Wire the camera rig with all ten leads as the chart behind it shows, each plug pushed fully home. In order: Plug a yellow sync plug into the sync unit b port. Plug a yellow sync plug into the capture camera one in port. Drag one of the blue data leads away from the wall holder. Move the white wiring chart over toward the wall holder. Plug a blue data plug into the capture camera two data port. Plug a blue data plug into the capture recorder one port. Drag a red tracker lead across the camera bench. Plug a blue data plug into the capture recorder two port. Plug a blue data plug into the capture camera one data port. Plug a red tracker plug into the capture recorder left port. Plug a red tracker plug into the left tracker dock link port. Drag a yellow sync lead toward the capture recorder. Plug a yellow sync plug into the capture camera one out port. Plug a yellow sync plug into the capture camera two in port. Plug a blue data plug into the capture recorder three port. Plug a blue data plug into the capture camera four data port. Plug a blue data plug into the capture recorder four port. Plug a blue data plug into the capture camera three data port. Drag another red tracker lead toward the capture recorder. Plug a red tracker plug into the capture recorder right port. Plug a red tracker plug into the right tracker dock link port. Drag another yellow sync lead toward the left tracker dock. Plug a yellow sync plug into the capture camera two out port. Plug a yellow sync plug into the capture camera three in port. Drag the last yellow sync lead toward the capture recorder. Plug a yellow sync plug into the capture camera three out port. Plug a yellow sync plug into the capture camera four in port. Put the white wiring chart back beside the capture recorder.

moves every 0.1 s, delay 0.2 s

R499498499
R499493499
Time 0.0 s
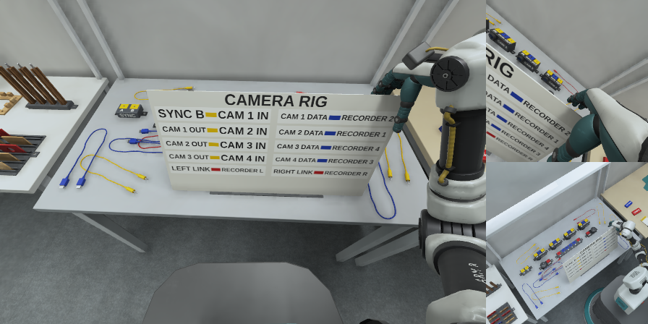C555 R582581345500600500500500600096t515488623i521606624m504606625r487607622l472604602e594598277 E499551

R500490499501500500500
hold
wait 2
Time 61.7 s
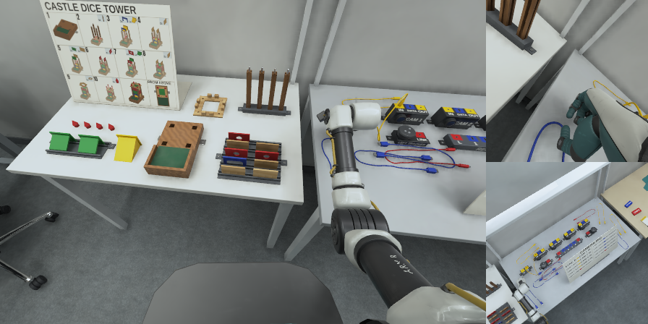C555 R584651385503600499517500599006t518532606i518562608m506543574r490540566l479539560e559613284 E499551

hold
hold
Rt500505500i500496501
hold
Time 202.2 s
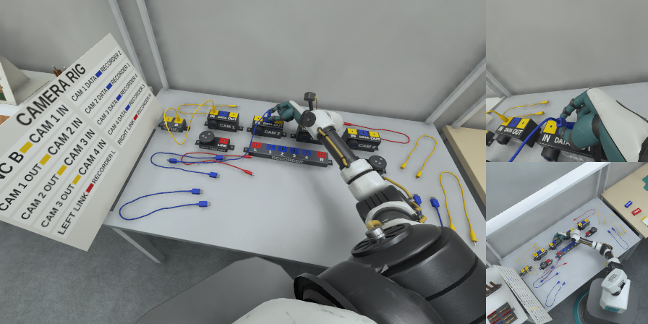C553 R532634410415551515519501598002t512535624i520559626m506545562r490543556l478542550e580606297 E471550

R500505498t509529487
R500507497i505473487
R500508497
R499508497
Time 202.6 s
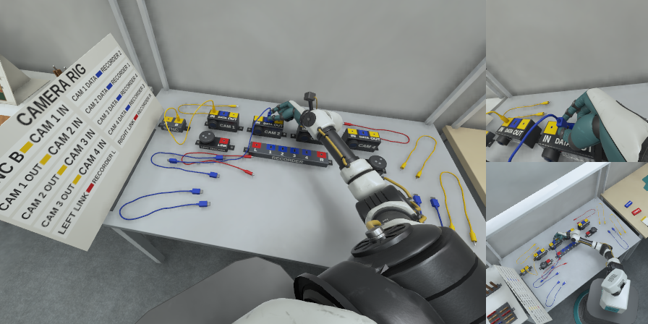C553 R532635410415551516519501598003t516534624i517560626m506545562r490543556l478542550e580606298 E471550

R499508497499500500500
R498507497t501528488i505471487
hold
hold
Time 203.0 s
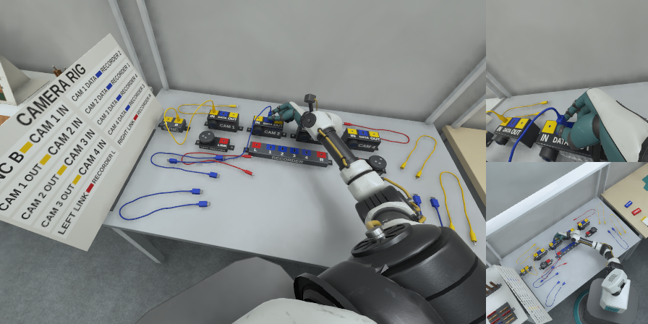C553 R532636410415551516519500598002t520536623i516561626m507545562r490543556l478542550e580606298 E471550

Rt499526489i505469486
R498506497t499528487i506467484
R498508497t499529486i506466482
R498510497
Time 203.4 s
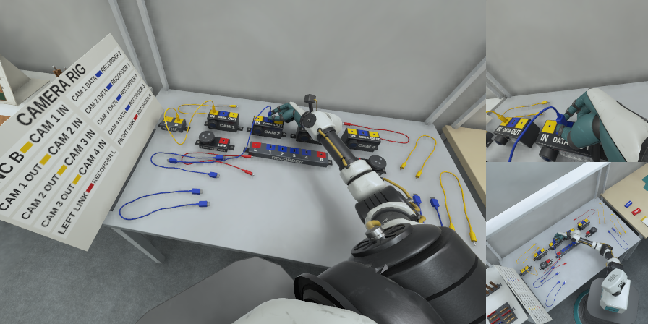C553 R532636410415550516519500598002t520537623i516561626m507545562r490543556l478542550e580606298 E471550

R498511497t498529486i507466483
R498511497
R498511496t499529486
hold
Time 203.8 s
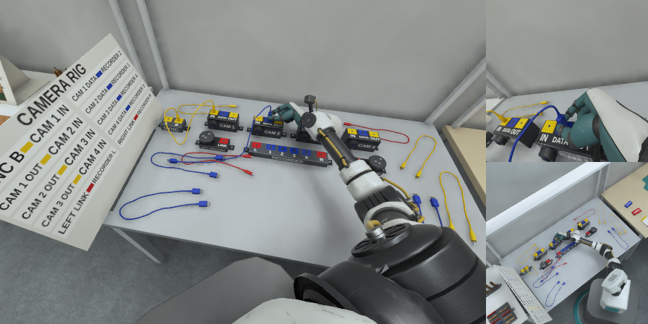C553 R532636410415550516519500598001t521537623i515561626m507545562r490543555l478542550e580607298 E471550

hold
R499504498t498522491i505473489
R499498498t499508497i502490497
R499497499t500499500i500501500
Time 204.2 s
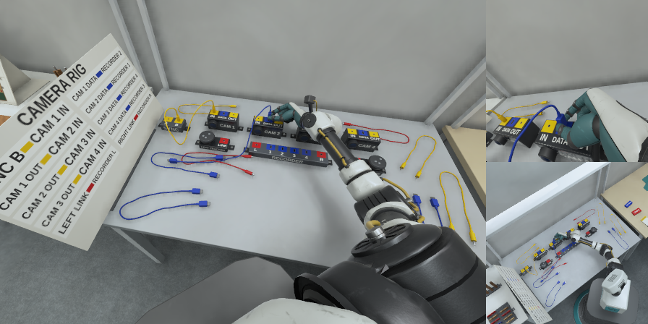C553 R532636410415551516519500598001t521537623i515562626m507545562r490543555l478542550e580606298 E471550

R498497499499500499500t500497500i500503500
R497493498498500491500t500495500i499504499
R495488498497499482500t496491500i499506499m500499505r500498504l500499503
R494484499497500476500t495492501i500504500m500499504
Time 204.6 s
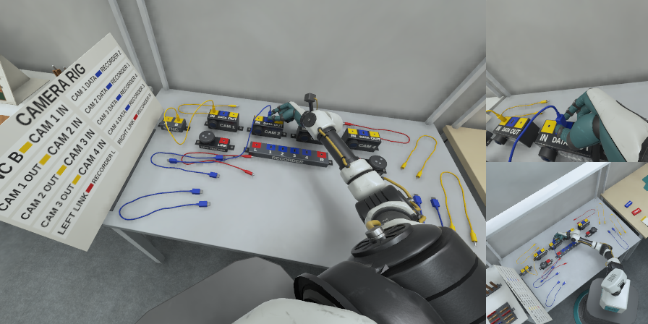C553 R532636409417554515519502598007t521533623i515565626m507545562r490543555l478542550e580606297 E471550

R494485500497500474500i500501500m500499507r500498507l501498506
R494486500496500474500t497498501m500500504r500499504l501499503
R494486501496500474500l501498503
R494486500496500474500m500500502r500500502l501499503
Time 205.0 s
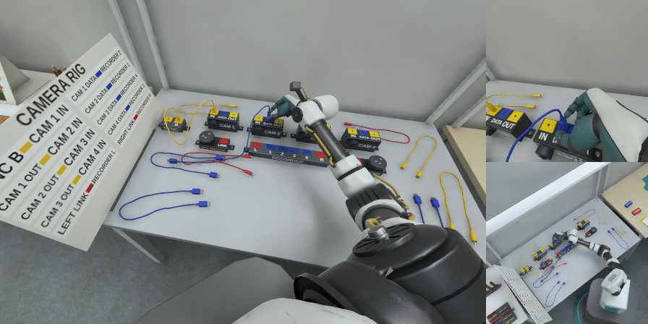C553 R531632410439579511519501598016t516525624i515569626m507543569r490541562l478540556e573608301 E471550

R494487500497500476500m500500502l500500503
R495490499498500484500m500500502r500500502
R498495499499500492500m500500502r500500502
Rm500500502
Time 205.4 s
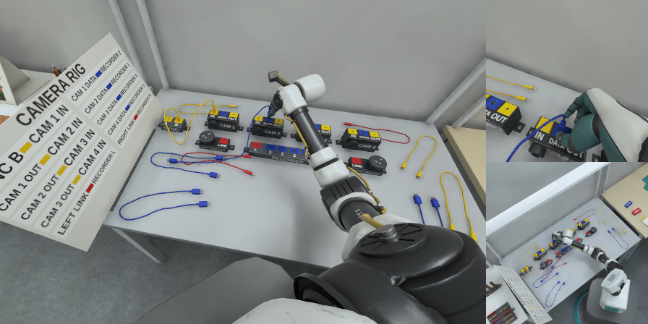C553 R530628410465593507519500598016t515525625i515569626m507543571r490541564l479539559e560610307 E471550

Rm500500502
hold
R499499500t499506500i500494500
R498499502
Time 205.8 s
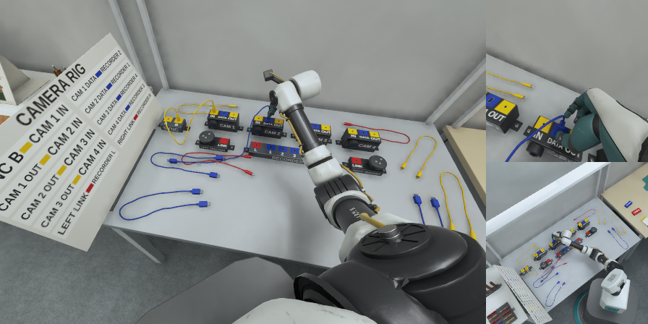C553 R531628410467594507519500598016t515525625i515568626m507543573r490541566l478539559e559610307 E471550

R498499503t500506500i501494500
Rt501505500i501494500
Rt500505500i500494500
R500498499t500505500i500494500
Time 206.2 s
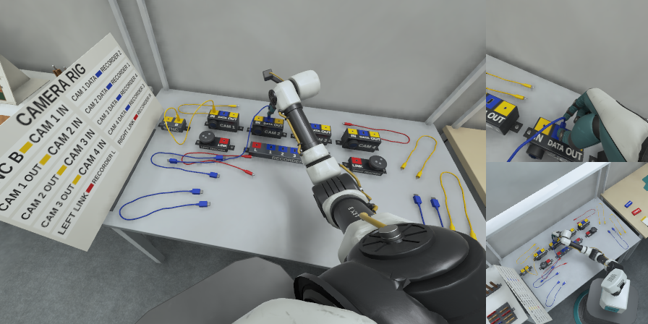C553 R530629411467594507519500598006t515532625i516562626m507543574r490541566l478539559e558610308 E471550

Rt500505500i501494500
Rt500505500i501494500
Rt500502499i501496499
Rt501516495i502484494m500500499r500500499l501500499
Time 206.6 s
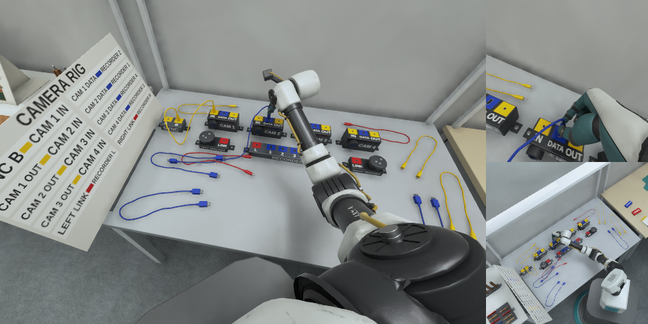C553 R530629411467594507519500598000t515537625i516555626m507543574r490541566l478539559e558609308 E471550

R500499497t503528488i505472487m500500497r500500497l501500497
R501499494t504536482i507465480
R501501493m500500497r500500497l501500497
R501505495m500500497r500500497
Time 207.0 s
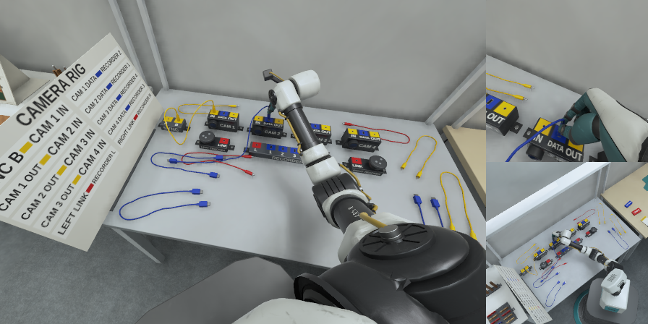C553 R530629411467594507519500598000t515539625i516553626m507543571r490541563l479539557e558610308 E471550

R500509497m500500497l500500498
R500513498m500500497r500500497l500500498
R500517497
R500520497m500500497r500501497l500501498
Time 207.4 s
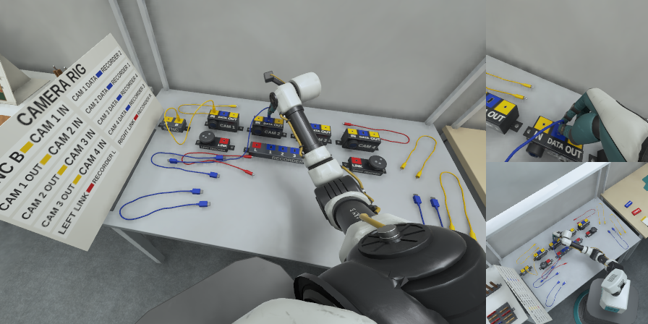C553 R531629411466594508519498598000t516539625i517553626m507543568r490540560l479539554e559610307 E471550

R500521497
hold
Rm500501498r499501498l500501499
hold
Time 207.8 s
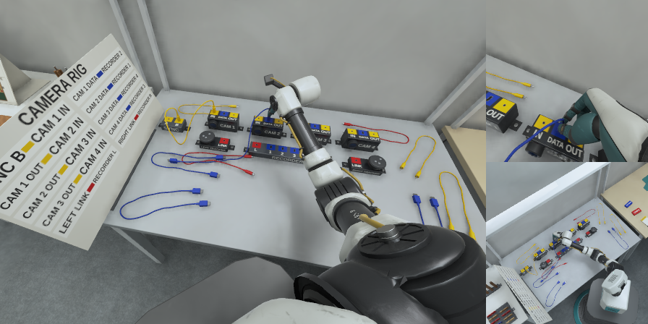C552 R531631411466594509519497598000t516539624i517553626m507543565r491541557l479540552e560611308 E471550

hold
R499506498t503530485i506469483r500501500
R499498499t500514493i502487493m500499504r500499504l501499503
R499497499t499493499i499507499m499501507r500498508l501498507
Rt499486500i499515499m499499509
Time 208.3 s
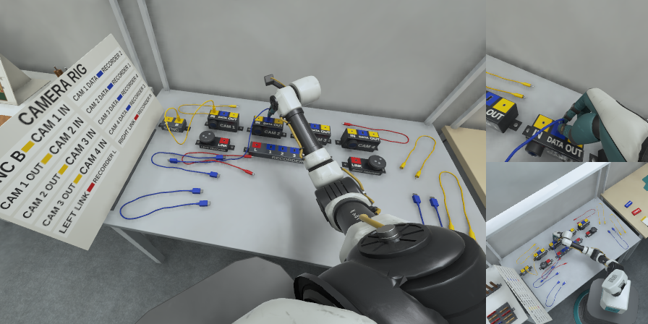C553 R531630411466594508519498598000t516539624i517553626m507544563r490542557l478541552e560610308 E471550

Rt499486501i499516500m500500504
R499496497i499511501m500500502r500500502l500500502
Rt500497500i499503500m500500502r500500502
R499491499500499500500
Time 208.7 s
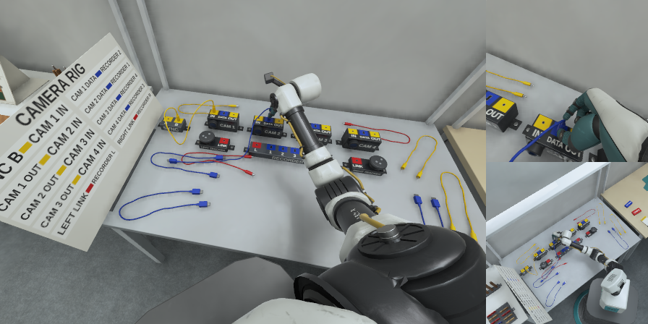C553 R531630410467594507519500598015t515526624i516568625m506544572r490540564l479539558e560610306 E471550

R498480499i500499500
R492469497499495497500m500500501
R483465492497488494500
R473469488496480491500
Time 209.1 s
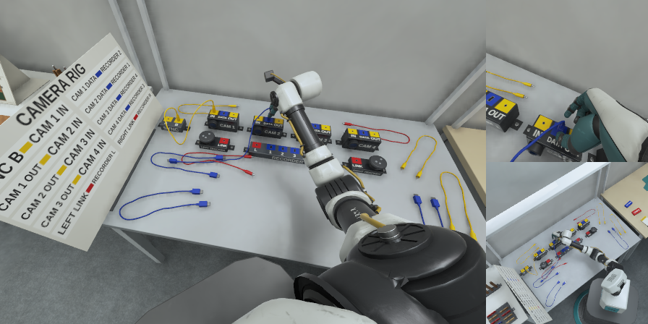C553 R531626409467594506518500598017t515525624i515569625m506544574r490540566l479539559e559609308 E471550

R467480485495475489500
R463489483495472488500
R462493483496470489500
R462493483497469491500
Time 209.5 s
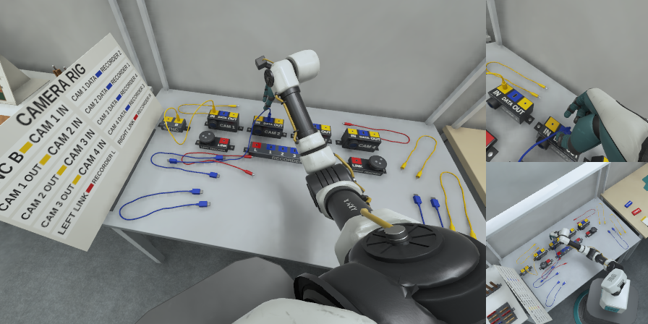C553 R521617405478597494492505600017t515525624i515569625m506543574r490540566l479539559e548605315 E471550

R464493482498468492500
R463495481499467493500
R463496481500467494500
R463497482500466495500
